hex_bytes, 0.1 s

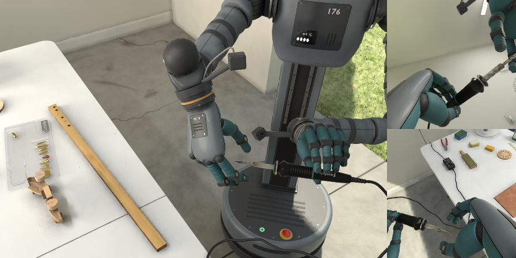R 89 532 502, 63 76 15, -23 37 -90, 43, tips 15 18 124, 24 75 125, 6 76 125, -10 41 64, -22 40 58. L 225 534 481, -3 9 -100, 3 100 9, 15, tips 15 -30 124, 21 -61 125, 5 -61 125, -12 -57 120, -28 -57 109. Camera 771, 0 67 74, 100 0 0

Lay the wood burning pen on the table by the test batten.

8008008008008008008ED8008008008008008008008008008007F380D80B7F2807800800800800800800FDE800800800800800800800800800800800800800800800
